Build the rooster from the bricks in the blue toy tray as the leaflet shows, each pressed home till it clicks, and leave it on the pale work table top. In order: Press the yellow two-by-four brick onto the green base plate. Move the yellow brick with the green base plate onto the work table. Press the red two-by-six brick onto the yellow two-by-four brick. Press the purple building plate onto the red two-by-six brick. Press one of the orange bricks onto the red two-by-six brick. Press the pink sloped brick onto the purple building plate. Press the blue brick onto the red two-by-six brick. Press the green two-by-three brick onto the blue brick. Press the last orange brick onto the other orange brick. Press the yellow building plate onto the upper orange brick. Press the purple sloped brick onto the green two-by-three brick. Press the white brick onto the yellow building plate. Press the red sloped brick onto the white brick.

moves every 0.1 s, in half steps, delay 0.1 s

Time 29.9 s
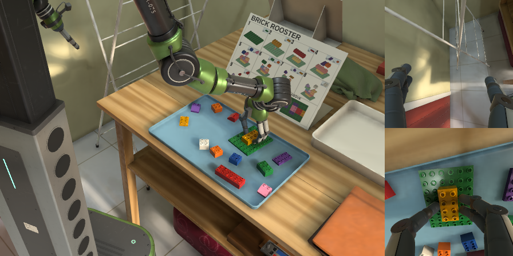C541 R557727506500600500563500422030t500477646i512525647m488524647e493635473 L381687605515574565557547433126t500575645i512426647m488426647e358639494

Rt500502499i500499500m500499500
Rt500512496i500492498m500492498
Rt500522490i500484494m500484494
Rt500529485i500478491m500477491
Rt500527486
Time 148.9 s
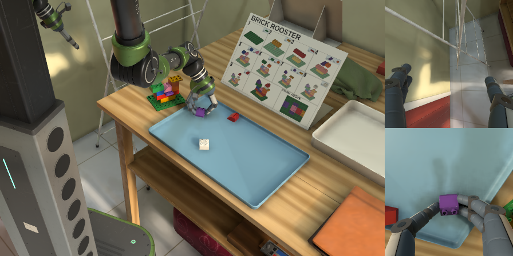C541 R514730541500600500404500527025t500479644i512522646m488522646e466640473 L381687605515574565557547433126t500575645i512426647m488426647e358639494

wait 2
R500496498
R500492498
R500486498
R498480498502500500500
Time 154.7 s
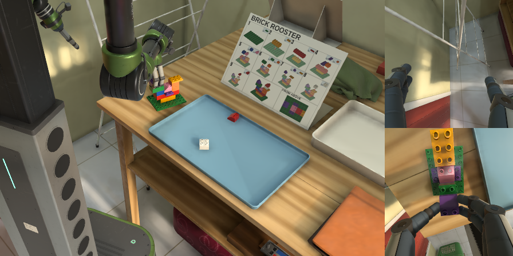C541 R469710556502600498550498413025t500479644i512522646m488522646e461640458 L381687605515574565557547433126t500575645i512426647m488426647e358639494

hold
R500510498505500503500
R502516498507502505500
R501520496507502505500
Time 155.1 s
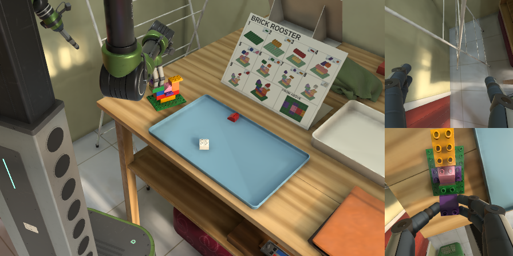C541 R469710556501600500550500413025t500479644i512522646m488522646e460640458 L381687605515574565557547433126t500575645i512426647m488426647e358639494

R501522496
R500518498
R500516498
R500510498t500525488i500480493m500479492
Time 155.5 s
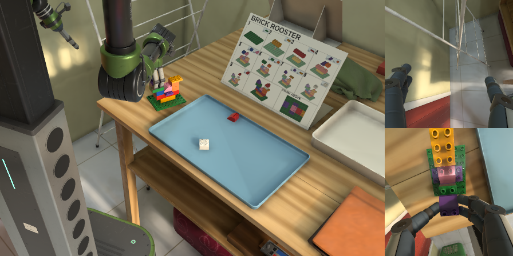C541 R469711556500600502549502413025t500479644i512521645m488521646e460640457 L381687605515574565557547433126t500575645i512426647m488426647e358639494

R500502498
hold
R500502498
hold
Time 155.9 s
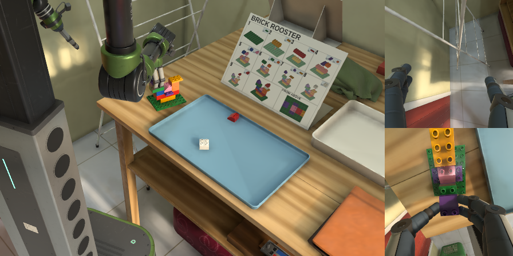C541 R469711557500600502549502413025t500479644i512521645m488521646e460640457 L381687605515574565557547433126t500575645i512426647m488426647e358640494

R499502496
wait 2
R499500496t500513495i500489497m500489497
R499498496t500501500i500499500m500499500
Rt500499500i500501500m500501500
R499496496t500498500i500503500m500503500
R500492498t500497500i500504500m500504500
R502484498t500492500i500509500m500509500
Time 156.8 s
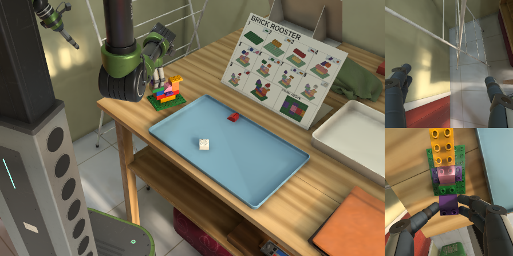C541 R469710556499600502549502413032t500476644i512524646m488524646e460640457 L381687605515574565557547433126t500575645i512426647m488426647e358640494

R509474502t500491501i500508501
R522466506
R551466508504502499500
R580470504510506498500i500502500m500502500
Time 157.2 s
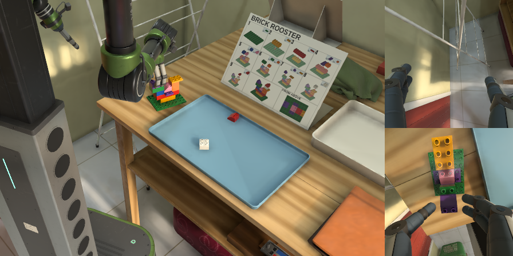C541 R473706557499600502549502413047t500467645i512532646m488532646e460640457 L381687605515574565557547433126t500575645i512426647m488426647e358639494

R607486486517510494500t500499500
R621500465523516491500
R624514440524522489500
R619522425522526487500
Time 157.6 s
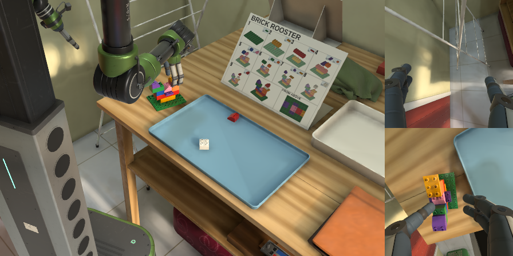C541 R491705554503599513542511410049t500466645i512533646m488533646e456639455 L381687605515574565557547433126t500575645i512426647m488426647e358639494

R610528410518528488500
R600532400510528490500
R590536392503530493500
R578538384495530497500
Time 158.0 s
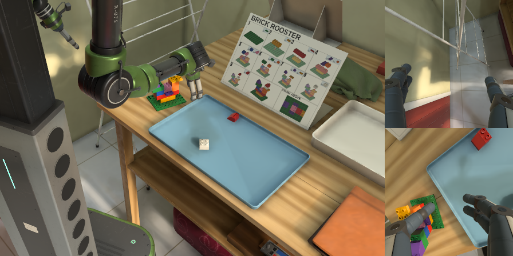C541 R509709539511597520528516405050t500466645i512533646m488533646e448638452 L381687605515574565557547433126t500575645i512426647m488426647e358639494

R567540376490530500500
R553540371483530508500
R536540368480528512500
R520538369479524517500
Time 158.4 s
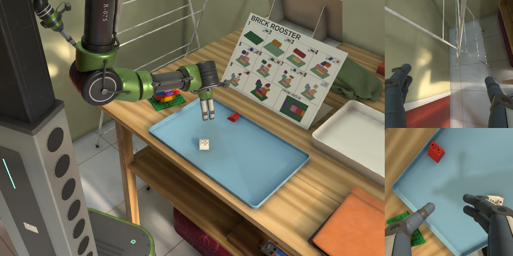C541 R519716518510599512511510401050t500466645i512533646m488533646e443638455 L381687605515574565557547433126t500575645i512426647m488426647e358639494

R500536382479520519500
R486530401481516518500
R477524429486510513500
R478520451
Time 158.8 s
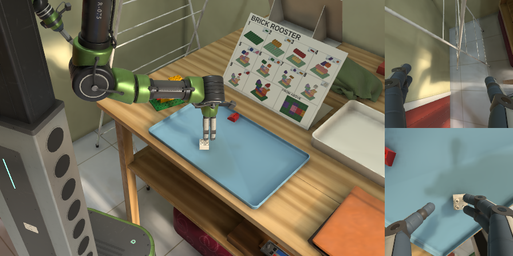C541 R518721501501600501501501400050t500466645i512533646m488533646e440637458 L381687605515574565557547433126t500575645i512426647m488426647e358639494

R484514473
hold
hold
hold
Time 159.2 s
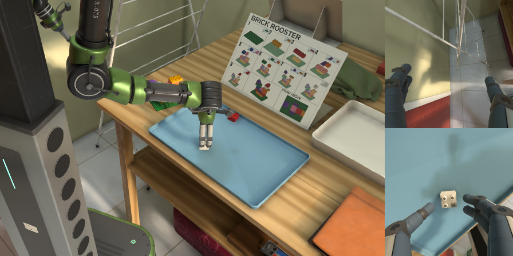C541 R516723498500600500500500400050t500466645i512533646m488533646e438637459 L381687605515574565557547433126t500575645i512426647m488426647e358639494

hold
R500514498t500505500i500495500m500496500
R502528498
R502536498
R502532498t500505500i500495500m500496500
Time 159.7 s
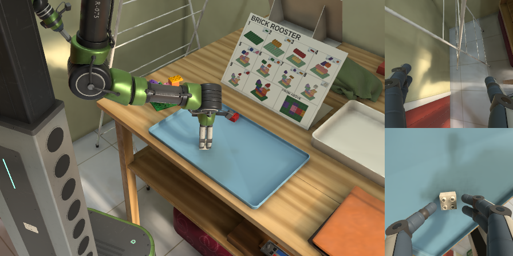C541 R516727497500600500500500400042t500470645i512529646m488530646e440637459 L381687605515574565557547433126t500575645i512426647m488426647e358640494

R500520498i500495500m500496500
Rt500505500
Rt500504500i500495500m500496500
Rt500504500i500495500m500496500
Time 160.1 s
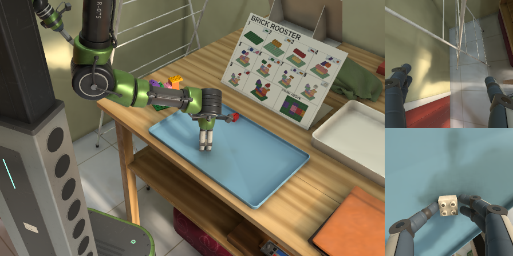C541 R516729497500600500500500400032t500476645i512524646m488526646e441637459 L381687605515574565557547433126t500575645i512426647m488426647e358639494

Rt500504500
Rt500499500i500501500m500496500
Rt500499500i500501500m500500501
Rt500510497i500491498m500494499
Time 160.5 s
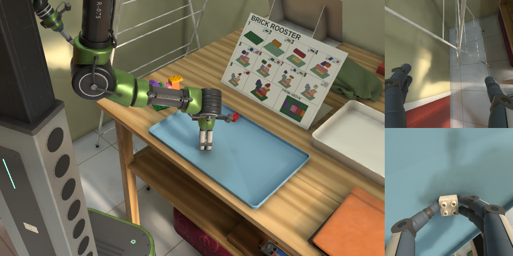C541 R516729497500600500500500400030t500476646i512523647m488523646e441637459 L381687605515574565557547433126t500575645i512426647m488426647e358639494

Rt500522491i500483494m500486495
Rt500529487i500477492m500479492
Rt500526488i500477491m500479492
Rm500478492
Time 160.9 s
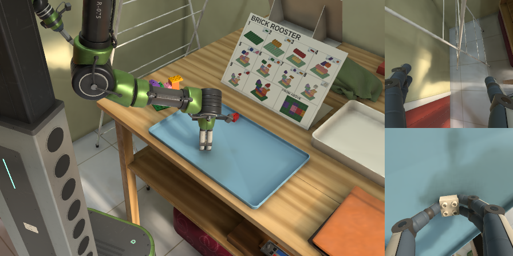C541 R516729497500600500500500400025t500480644i512522646m488522646e441637459 L381687605515574565557547433126t500575645i512426647m488426647e358639494

R500498500
R500492500
R503486505
R511478514
R517474531504500497500
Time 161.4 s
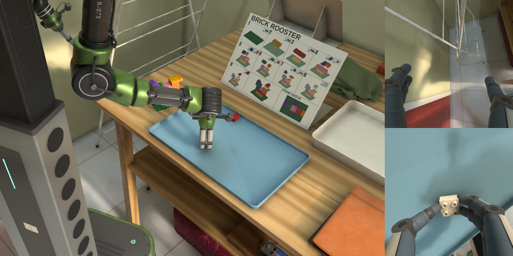C541 R517728498500600500500500400025t500480644i512522646m488522646e441637459 L381687605515574565557547433126t500575645i512426647m488426647e358639494

R521470551507498493500
R512466571513494485500
R502462591520488478500
R489458606525484472500
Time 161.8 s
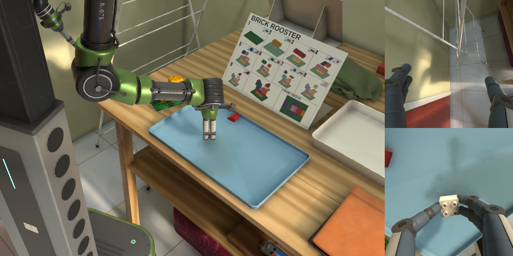C541 R520722509507600505503505400025t500480644i512522646m488522646e442638456 L381687605515574565557547433126t500575645i512426647m488426647e358639494

R479454619529478472500
R468452625529474474500
R460452626525472481500
R452452626516470491500
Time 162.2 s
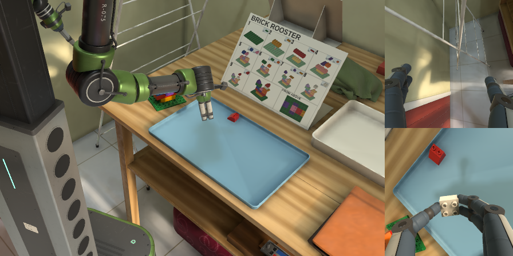C541 R516715529520596521518518403025t500480644i512522646m488522646e443637451 L381687605515574565557547433126t500575645i512426647m488426647e358639494

R446452627506470499500
R438454625493470507500
R431456622482470514500
R423460614471474518500
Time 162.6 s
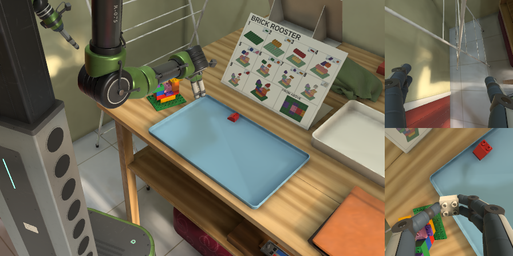C541 R506707550515596523534517408025t500480644i512522646m488522646e453639454 L381687605515574565557547433126t500575645i512426647m488426647e358639494

R418468600463476518500
R422478579462482516500
R430488557466486513500
R443500532473490510500
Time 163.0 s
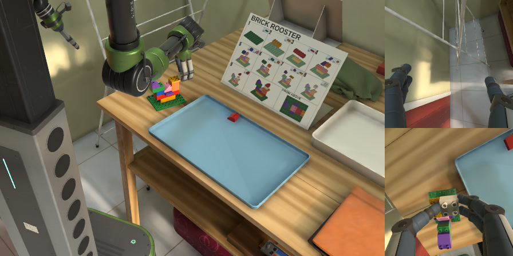C541 R493704565504600504544502410025t500480644i512522646m488522646e463640468 L381687605515574565557547433126t500575645i512426647m488426647e358639494

R458512515
R474516503
R485512499
hold
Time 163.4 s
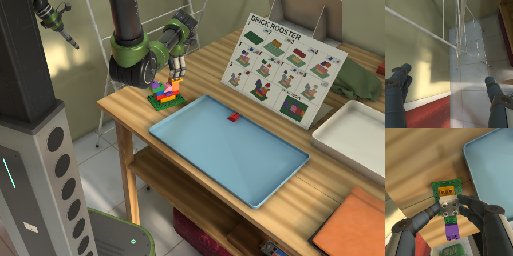C541 R488706567502600497546497411025t500480644i512522646m488522646e465640472 L381687605515574565557547433126t500575645i512426647m488426647e358639494

hold
hold
R500502500500498500500
R498506500498496498500t500524489i500476490m500478491
R498506500
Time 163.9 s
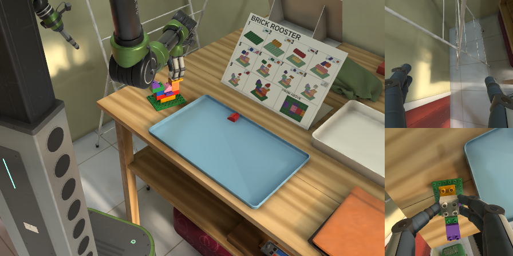C541 R488706567502600497547497412025t500480644i512522646m488522646e465640473 L381687605515574565557547433126t500575645i512426647m488426647e358639494

R498504500
R500504498
R500506498
R500506498
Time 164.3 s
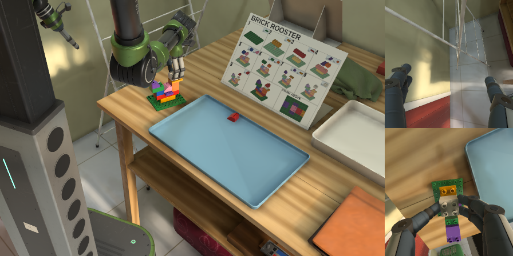C541 R487707567502600496548496412025t500479644i512521646m488522646e465640473 L381687605515574565557547433126t500575645i512426647m488426647e358639494

hold
hold
hold
R500500498
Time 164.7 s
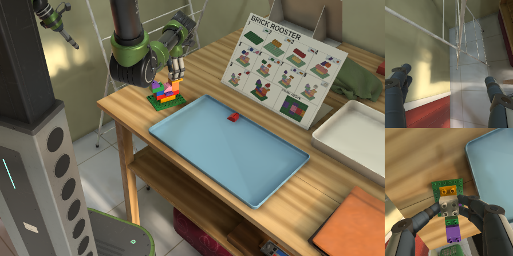C541 R487707567502600496548496412025t500479644i512521646m488522646e465640473 L381687605515574565557547433126t500575645i512426647m488426647e358639494

R499494496
R499494496502500500500
R501494496504500501500
R501498496
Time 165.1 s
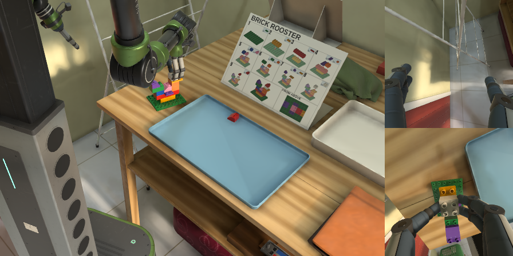C541 R487707567502600497548496412025t500479644i512521646m488522646e465640473 L381687605515574565557547433126t500575645i512426647m488426647e358640494

hold
R500504498
R500506500
hold
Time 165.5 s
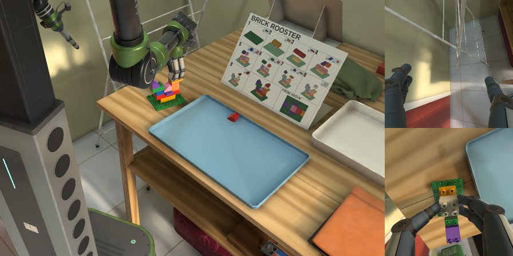C541 R487707567502600498548497412025t500479644i512521646m488522646e465640472 L381687605515574565557547433126t500575645i512426647m488426647e358639494

R500504498
hold
R500504498
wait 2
R500514498504500501500
